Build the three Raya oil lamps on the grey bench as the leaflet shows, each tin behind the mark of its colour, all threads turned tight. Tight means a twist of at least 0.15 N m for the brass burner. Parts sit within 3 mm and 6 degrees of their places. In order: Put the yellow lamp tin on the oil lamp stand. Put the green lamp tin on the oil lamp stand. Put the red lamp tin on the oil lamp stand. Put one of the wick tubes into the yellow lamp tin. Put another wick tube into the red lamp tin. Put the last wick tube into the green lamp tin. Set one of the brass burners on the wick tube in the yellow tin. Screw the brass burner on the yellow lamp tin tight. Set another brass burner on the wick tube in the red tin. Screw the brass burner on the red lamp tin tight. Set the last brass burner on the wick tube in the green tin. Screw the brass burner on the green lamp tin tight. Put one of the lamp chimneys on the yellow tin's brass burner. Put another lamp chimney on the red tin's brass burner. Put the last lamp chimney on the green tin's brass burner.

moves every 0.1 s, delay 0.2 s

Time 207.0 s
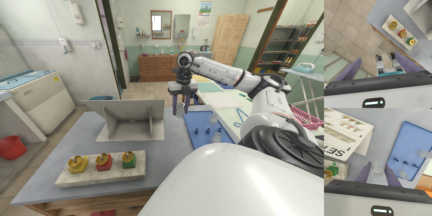C534 R521588364501600501598499522051e587539335 L412539262500600500562500579128e413485188 E448534

R456502468
R455502470e463492517
R455501471e460490516
R454500473
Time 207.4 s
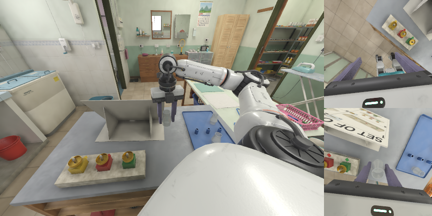C534 R502589350501600501598499522051e575538343 L412539262500600500562500579128e413485188 E448534

R453502475
R452502477
R451501479
R450501481
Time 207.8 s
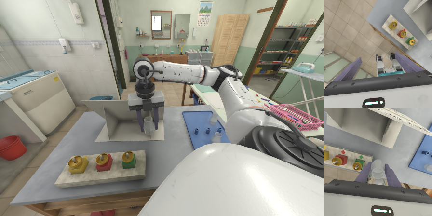C534 R482589338501600500598499522051e555534349 L412539262500600500562500579128e413485188 E448534

R450501483e450494497
R449501484e450493493
R449501485
R449501486
